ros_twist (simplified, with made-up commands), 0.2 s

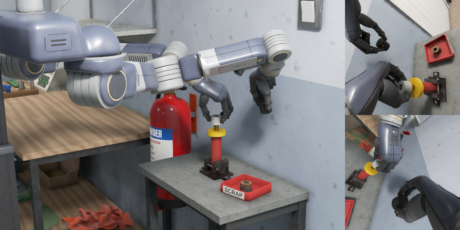R 676 -126 248, 30 4 -95, 32 94 14, 27, tips 14 24 124, 24 65 125, 6 67 125, -10 43 56, -22 42 51. L 611 10 185, 28 20 -94, -57 82 0, 26, tips 15 -25 124, 21 -65 125, 4 -65 126, -12 -59 122, -28 -61 109. Base. Camera -450 -1202 620, 57 78 -25, 80 -60 -2

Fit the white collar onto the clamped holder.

right_twist: {linear: {x: 0.000, y: 0.000, z: 0.000}, angular: {x: 0.00, y: 0.00, z: 0.00}}
right_gripper: {position: 0.013}
right_thumb: {thumb_x: 0.000, thumb_y: 0.000, thumb_z: 0.000}
right_index: {index_x: 0.000, index_y: 0.000, index_z: 0.000}
right_middle: {middle_x: 0.000, middle_y: 0.000, middle_z: 0.000}
right_ring: {ring_x: 0.000, ring_y: 0.000, ring_z: 0.000}
right_little: {little_x: 0.000, little_y: 0.000, little_z: 0.000}
left_twist: {linear: {x: 0.001, y: 0.001, z: -0.068}, angular: {x: 0.00, y: 0.00, z: 0.00}}
left_gripper: {position: 0.011}
left_thumb: {thumb_x: 0.000, thumb_y: 0.000, thumb_z: 0.000}
left_index: {index_x: 0.000, index_y: 0.000, index_z: 0.000}
left_middle: {middle_x: 0.000, middle_y: 0.000, middle_z: 0.000}
left_ring: {ring_x: 0.000, ring_y: 0.000, ring_z: 0.000}
left_little: {little_x: 0.000, little_y: 0.000, little_z: 0.000}
cmd_vel: {linear: {x: 0.000, y: 0.000}, angular: {z: 0.00}}
